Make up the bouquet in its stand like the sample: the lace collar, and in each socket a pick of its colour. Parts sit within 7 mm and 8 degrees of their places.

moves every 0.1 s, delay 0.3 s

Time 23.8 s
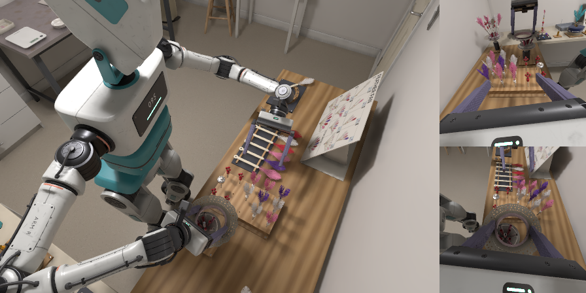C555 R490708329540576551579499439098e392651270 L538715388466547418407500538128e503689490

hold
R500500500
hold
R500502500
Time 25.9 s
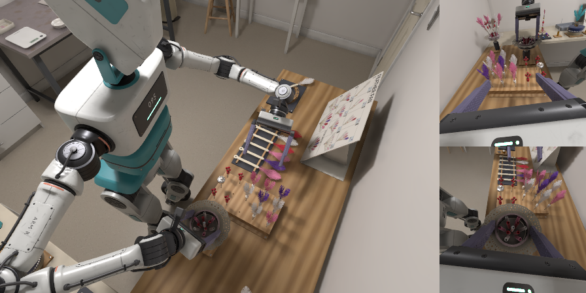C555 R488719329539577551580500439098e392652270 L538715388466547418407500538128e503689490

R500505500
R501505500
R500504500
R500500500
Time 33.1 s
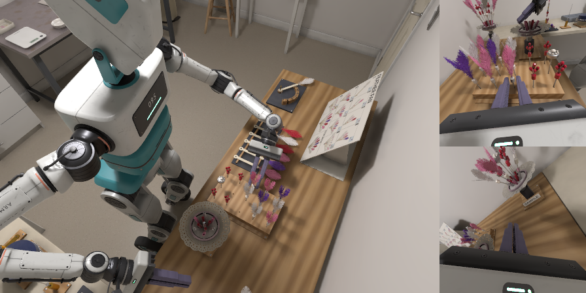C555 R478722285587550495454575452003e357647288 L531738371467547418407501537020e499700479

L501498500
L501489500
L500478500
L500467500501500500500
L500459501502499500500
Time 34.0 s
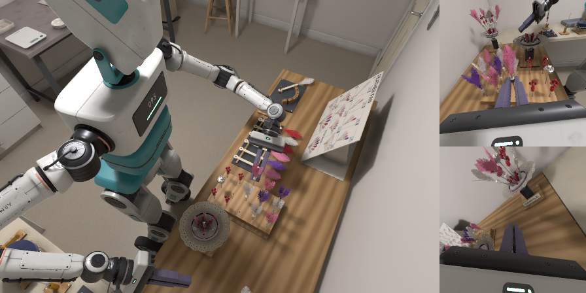C555 R478722285587550495454575452003e357647288 L531719371469549419407500535011e503693483

L491456487506497500500
L482466477506497499500
L475481467506496499500
L470494461507496500500
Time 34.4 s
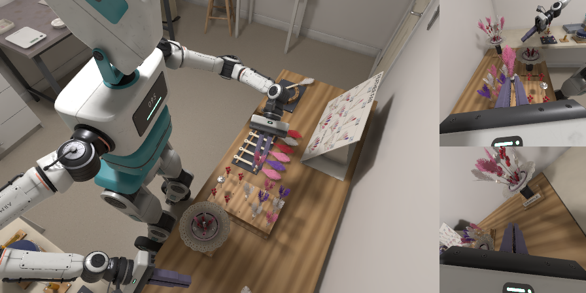C555 R478722285587550495454575452003e357647288 L529697369473556422405498532011e510682482

L469502458507496500500
L469504458506496499500e508489464
L468504458506496499500
L468504459506496499500
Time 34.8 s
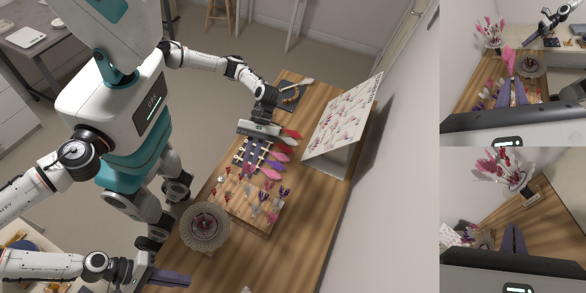C555 R478722285587550495454575452003e357647288 L519693355477563426404496526011e513678474

L469504459507496499500
L469504458507496500500
L469504458506496500500
L470505460506496499500
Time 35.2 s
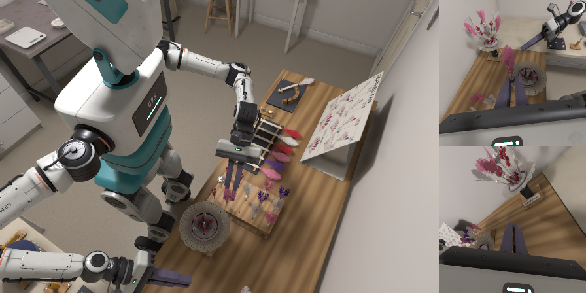C555 R478722285587550495454575452003e357647288 L503695335483572432402495520011e516672451

L474508464505497499500
L480511470503498499500
L489512480
L496510489500499500500
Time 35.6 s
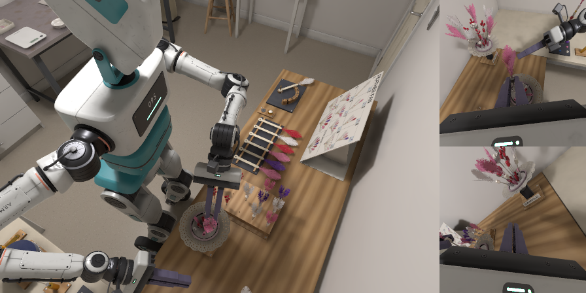C555 R477722285587550495454575452003e357647288 L490698317487578439401494514011e511667430

L499506496
hold
hold
hold
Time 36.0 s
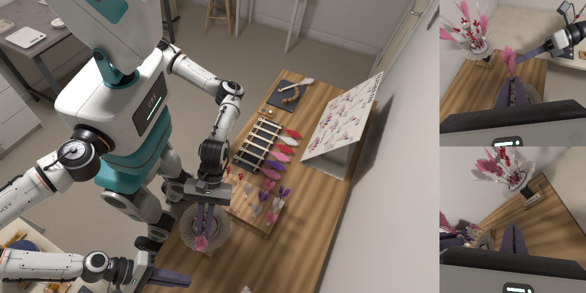C555 R478722285587550495454575452003e357647288 L487702311488579440401494512011e507667424

L500502500
L500504501
L500505502e502499503
L500504502
L500504502
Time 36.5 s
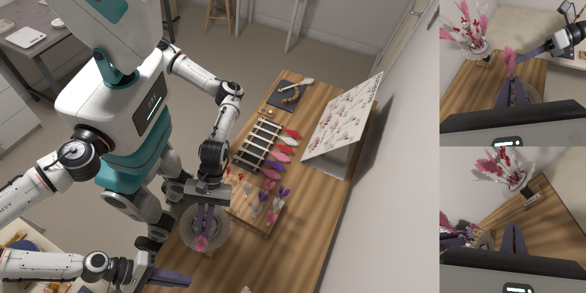C555 R478722285587550495454575452003e357647288 L487702311488579440401494512011e507668424

L499505502
L500505502
L500505503
L500505503
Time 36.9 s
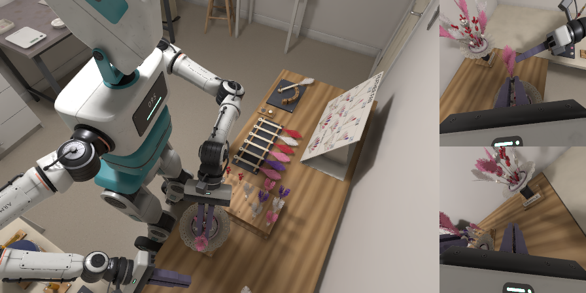C555 R478722285587550495454575452003e357647288 L487705312488579439401494512011e508668425

L500505502
L500505502
L500505502
L500505503
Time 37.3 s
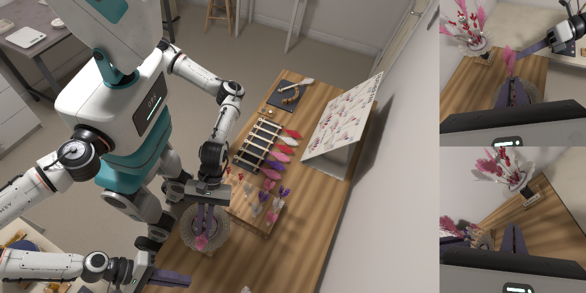C555 R478722285587550495454575452003e357647288 L487707313488579439401494512011e508669426

L500504503
L500503501
hold
hold
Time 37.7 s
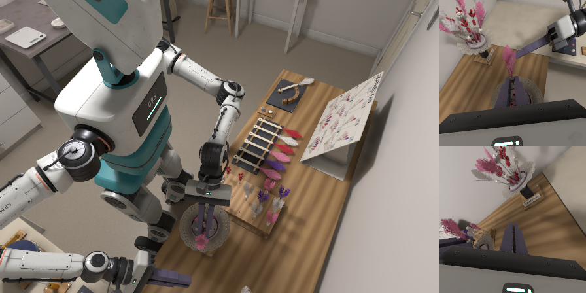C555 R478722285587550495454575452003e357647288 L487709314488579439401494512011e509671428

L500500500500500500507
hold
hold
hold
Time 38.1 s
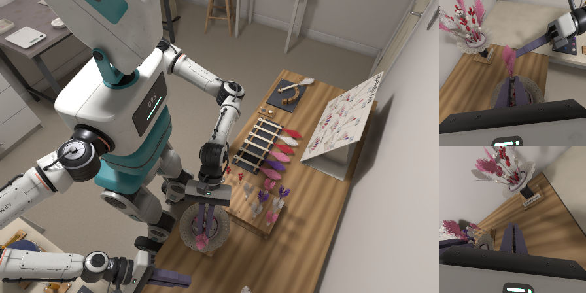C555 R478722285587550495454575452003e357647288 L487709314488579439401494512011e508671428

hold
L501495504
L502490508
L503487515
L505486521499500500500
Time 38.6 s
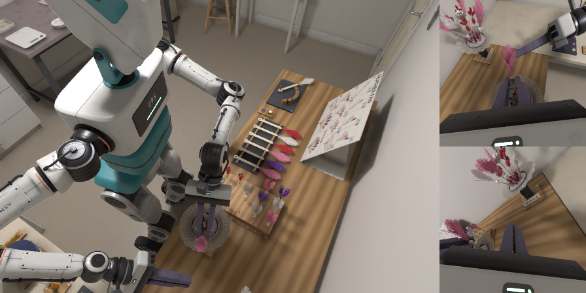C555 R478722285587550495454575452003e357647288 L487709315488579440401494512018e509671428

L508493531497501500500
L510503542496501500500
L512509548495500500500
L513511550495500500500
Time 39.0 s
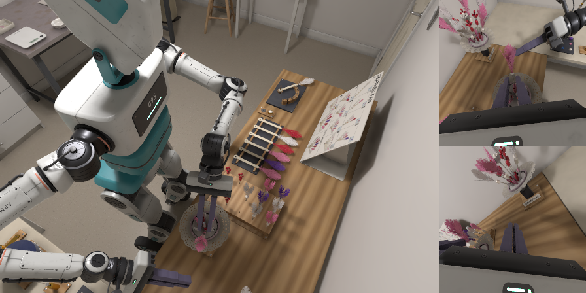C555 R478722285587550495454575452003e356647288 L489704322488578438401495512018e513671438

L513511550495500500500e499512563
L513511550495500500500
L513511550495500500500
L513511550495500500500
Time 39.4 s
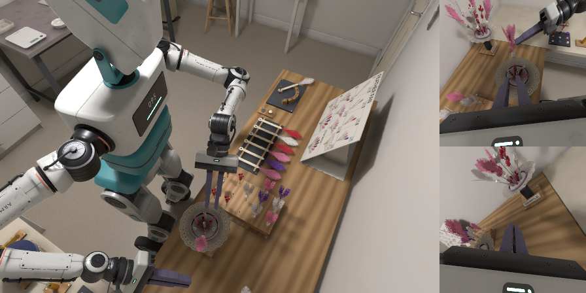C555 R478722285587550495454575452003e356647288 L494707343489573432401496513018e514678464

L513512550495501499500
L513511550495501499500
L513511550495500500500
L514511549495500500500
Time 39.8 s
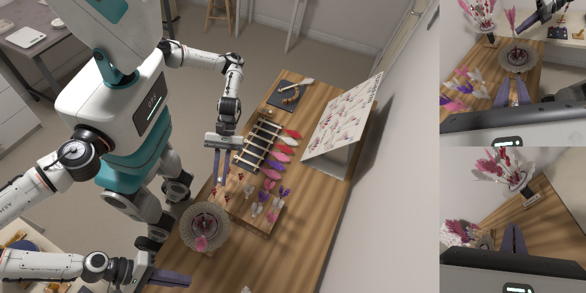C555 R478722285587550495454575452003e356647288 L500712365489567427401498513018e507680492

L513514545495500500500
L511517537495500500500
L507523521497500500500
L503530503
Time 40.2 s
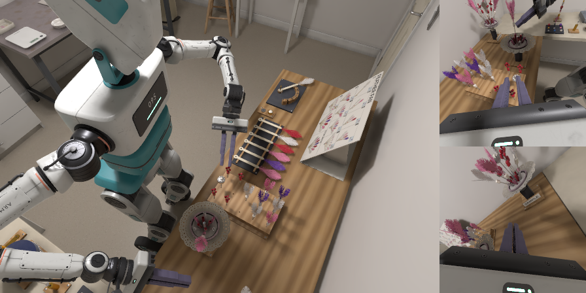C555 R478722285587550495454575452003e356647288 L506717387490561421401500513018e492676515

L500528493499500500500
L499520491e504509492
L499512495
hold
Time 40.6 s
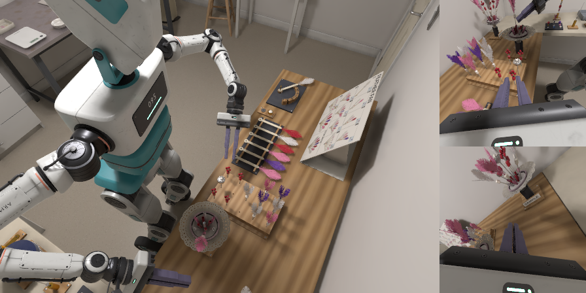C555 R477722285587550495454575452003e357647288 L509728394489557419401500513018e488679517

hold
hold
L499504493
L498509487501500500500
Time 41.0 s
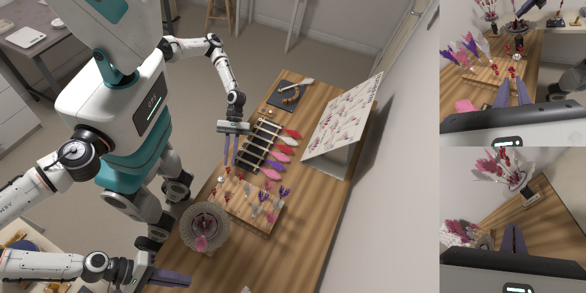C555 R478722285587550495454575452003e357647288 L508732392490557418401500513018e489680516

L497510485
L497509487
L498506492
hold
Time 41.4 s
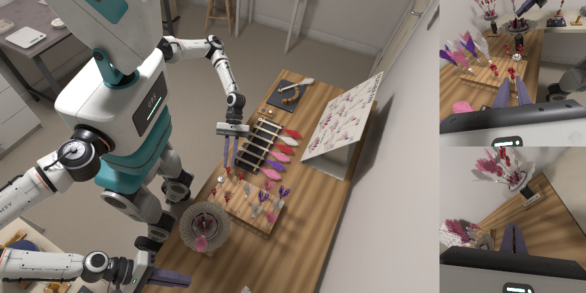C555 R478722285587550495454575452003e357647288 L508734388490558419401500513018e491683512

hold
L500500501500500500491
hold
hold
